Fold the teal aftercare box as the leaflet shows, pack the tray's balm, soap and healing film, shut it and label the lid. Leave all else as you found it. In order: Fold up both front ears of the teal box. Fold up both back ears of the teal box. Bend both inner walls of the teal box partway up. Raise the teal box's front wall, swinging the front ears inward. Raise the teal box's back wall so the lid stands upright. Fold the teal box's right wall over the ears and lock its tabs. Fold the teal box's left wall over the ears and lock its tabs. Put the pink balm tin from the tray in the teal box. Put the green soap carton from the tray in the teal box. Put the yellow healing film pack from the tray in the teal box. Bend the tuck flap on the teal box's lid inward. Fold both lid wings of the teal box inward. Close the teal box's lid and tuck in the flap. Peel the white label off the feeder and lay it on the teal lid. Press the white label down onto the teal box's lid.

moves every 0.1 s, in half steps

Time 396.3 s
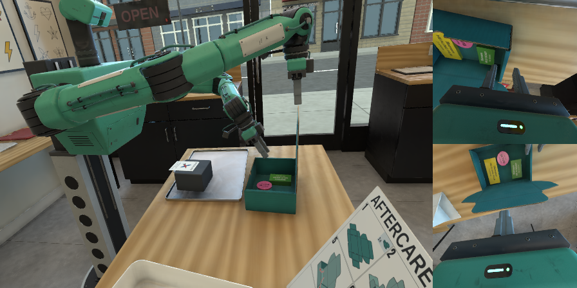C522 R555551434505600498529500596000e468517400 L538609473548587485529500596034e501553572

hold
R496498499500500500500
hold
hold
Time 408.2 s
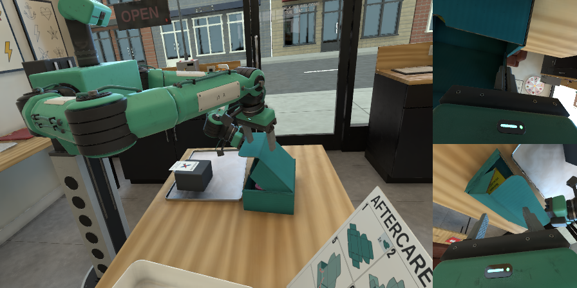C522 R527579432511596527429489569074e444529356 L538602469586545477524503597002e502551570

R528480543494432555514
R526482538494438549500
R523482530494444545519
R508500524495454536500
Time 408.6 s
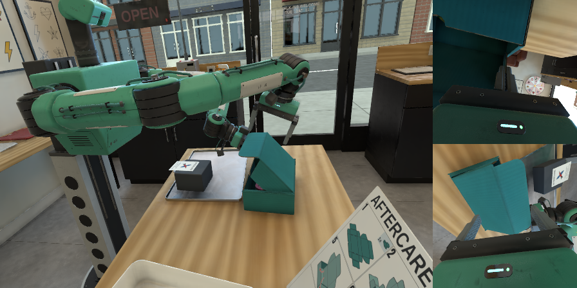C522 R532576439471593520414465538107e464528386 L538602469586545477524503597002e502551570

R492524521495468524500
R488530508498484512500e516512547
R492514499499494504500e508504523
R497500497
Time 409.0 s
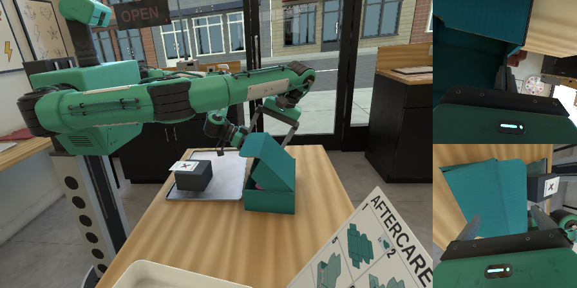C522 R531580442457589513414455525107e469530397 L538602469586545477524503597002e502551570

hold
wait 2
L498500499
R497500497
hold
